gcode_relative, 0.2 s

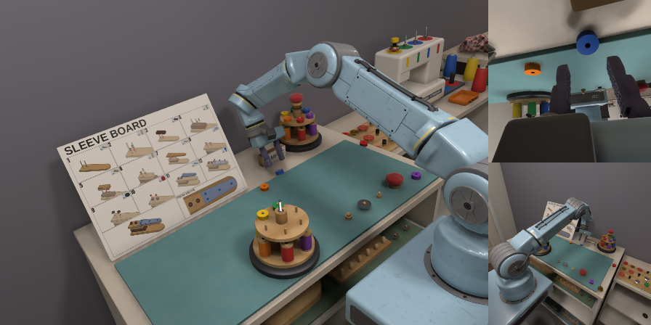R 649 -1 53, -45 -1 -89, 1 -100 0, 38. Camera -135 595 645, 72 -47 -51, -60 -79 -12

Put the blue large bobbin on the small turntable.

G91 G1 X5.5 Y-6.6 Z-7.5 A-0.3 B0.7 C-0.8 S38.0
